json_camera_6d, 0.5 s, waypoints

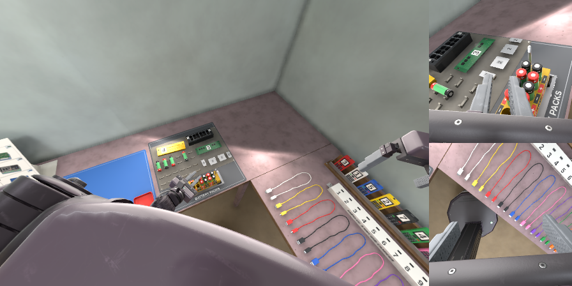R 430 76 378, 0 58 81, 94 28 -20, 110. L -87 156 740, 49 -40 78, 74 65 -13, 21. Base. Head 20 54. Camera 1608, 0 -58 -81
{"right": {"position": [0.430, 0.076, 0.378], "rotation": [0.344, -0.764, 0.546, 0.939, 0.280, -0.200], "gripper": 0.110}, "left": {"position": [-0.087, 0.156, 0.740], "rotation": [0.457, -0.643, -0.615, 0.745, 0.654, -0.132], "gripper": 0.021}, "base": [0.000, 0.000, 0.000], "head": [0.351, 0.950]}

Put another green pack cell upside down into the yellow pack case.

{"right": {"position": [0.430, 0.075, 0.378], "rotation": [0.344, -0.764, 0.545, 0.939, 0.280, -0.200], "gripper": 0.110}, "left": {"position": [-0.113, 0.125, 0.776], "rotation": [0.841, -0.180, -0.510, 0.163, 0.984, -0.079], "gripper": 0.021}, "base": [0.000, 0.000, 0.000], "head": [0.351, 0.949]}
